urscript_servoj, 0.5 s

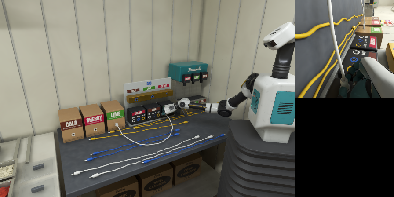R joints 18 36 71 44 -33 -75, 572 -548 46, 50 -58 -65, 75 66 -1, 4, tips 20 33 106, 18 60 108, 7 45 63, -10 43 56, -22 42 51. Torso joints 390. Base. Camera 422 946 753, 18 -92 -35, -98 -19 0
servoj([0.3096, 0.6280, 1.2376, 0.7746, -0.5811, -1.3136])
rq_move(245)
set_thumb([0.020, 0.033, 0.106])
set_index([0.018, 0.060, 0.108])
set_middle([0.007, 0.045, 0.063])
set_ring([-0.010, 0.043, 0.056])
set_little([-0.022, 0.042, 0.051])
set_torso([0.390])
set_base([0.000, 0.000, 0.0000])

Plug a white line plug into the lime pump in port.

servoj([0.3043, 0.6285, 1.2464, 0.7606, -0.5813, -1.3006])
rq_move(255)
set_thumb([0.019, 0.042, 0.102])
set_index([0.020, 0.050, 0.103])
set_little([-0.021, 0.041, 0.052])
